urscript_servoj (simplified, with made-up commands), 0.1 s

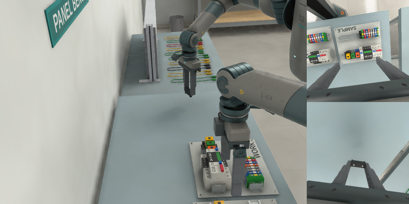R joints 68 89 -99 119 -107 64 19, 371 -529 84, 0 0 -100, 27 -96 0, 48. L joints 96 56 -100 127 89 -84 60, 484 273 247, 0 0 -100, 17 98 0, 128. Torso joints 855. Base. Camera 766 928 834, -13 -87 -47, -98 18 -6
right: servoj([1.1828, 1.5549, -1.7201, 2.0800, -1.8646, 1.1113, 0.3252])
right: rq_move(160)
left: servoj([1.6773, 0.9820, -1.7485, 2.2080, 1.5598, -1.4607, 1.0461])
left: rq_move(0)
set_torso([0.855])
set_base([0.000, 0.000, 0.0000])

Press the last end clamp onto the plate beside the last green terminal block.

right: servoj([1.3083, 1.4264, -1.8033, 2.2137, -1.9166, 1.2080, 0.3933])
right: rq_move(179)
left: servoj([1.6790, 0.9831, -1.7476, 2.2095, 1.5615, -1.4616, 1.0464])
set_base([0.000, 0.000, -0.0005])
